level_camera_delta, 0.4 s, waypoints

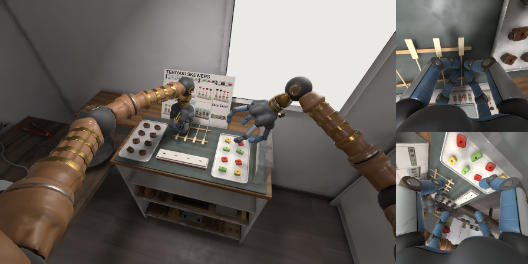R 192 567 580, -52 84 15, -40 -9 -91, 112, tips 0 -66 179, 66 0 179, 0 66 178, -66 0 178. L -103 718 752, -16 99 4, -85 -12 -51, 21, tips 0 20 179, 20 0 178, 0 -20 178, -20 0 178. Base. Head 7 45. Camera 759, 0 71 71, 100 0 0

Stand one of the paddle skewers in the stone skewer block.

R500500500500500500501t500500500i500500500m500500500r500500500 L500516500500500500501i500500500m500500500r500500500 B500500500
